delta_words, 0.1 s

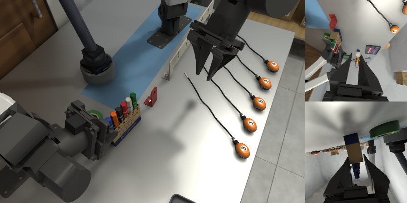R -116 507 278, 57 37 73, -78 -3 62, 41. L 104 396 354, -42 79 -45, 75 3 -66, 24. Camera 571, -2 82 58, 100 2 0

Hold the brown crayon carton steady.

R tipaway 0 L right 0 tipaway 0
